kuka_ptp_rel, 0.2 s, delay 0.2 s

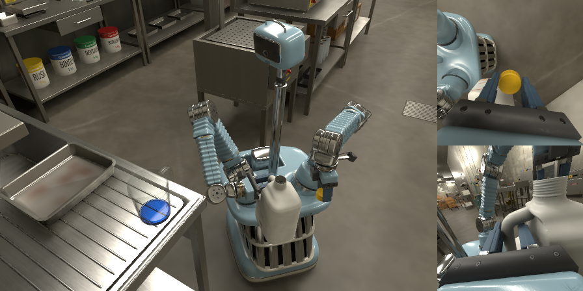R joints -5 -12 -23 137 58 92 52, 282 -131 835, -5 100 0, 100 5 -1, 33. L joints -34 25 17 72 155 -104 129, 412 2 871, 2 12 -99, 99 -17 0, 47. Torso joints 253. Camera 1083 -486 1704, -77 15 -63, 22 97 -4

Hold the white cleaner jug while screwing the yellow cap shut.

R: PTP_REL {A1 -0.73, A2 9.90, A3 1.51, A4 -2.21, A5 1.00, A6 -0.55, A7 -7.39}
R: GRIP(0.0)
L: PTP_REL {A1 -0.04, A2 -0.06, A3 0.01, A4 0.06, A5 0.00, A6 0.00, A7 0.05}
L: GRIP(36.8)
